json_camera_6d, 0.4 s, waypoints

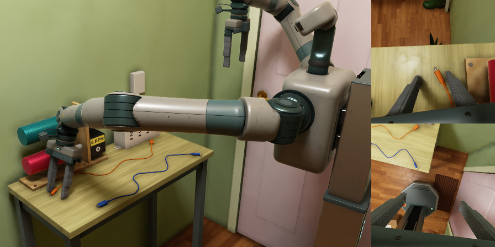R 198 -252 1442, -4 92 38, 56 -30 77, 128. L -439 231 1222, -20 97 12, -84 -23 49, 62. Base. Camera 712, 4 -92 -38
{"right": {"position": [0.198, -0.252, 1.442], "rotation": [-0.828, -0.241, 0.506, 0.559, -0.295, 0.775], "gripper": 0.128}, "left": {"position": [-0.439, 0.231, 1.222], "rotation": [-0.502, 0.002, -0.865, -0.841, -0.234, 0.488], "gripper": 0.062}, "base": [0.000, 0.000, 0.000]}

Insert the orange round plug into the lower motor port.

{"right": {"position": [0.198, -0.252, 1.442], "rotation": [-0.828, -0.240, 0.507, 0.559, -0.295, 0.775], "gripper": 0.128}, "left": {"position": [-0.439, 0.232, 1.222], "rotation": [-0.501, -0.002, -0.865, -0.841, -0.234, 0.488], "gripper": 0.001}, "base": [0.000, 0.000, 0.000]}
